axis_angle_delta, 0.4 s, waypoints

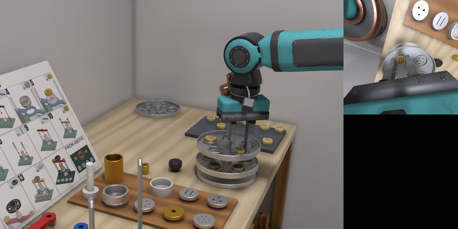R 496 -237 99, 0 0 -100, 97 23 0, 26. Camera 623 743 536, 3 -94 -35, -100 -4 2

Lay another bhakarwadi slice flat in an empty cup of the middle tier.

position: 0.0 0.0 1.0; rotation: 0.07 0.11 -0.99 0.5; gripper: 3.0
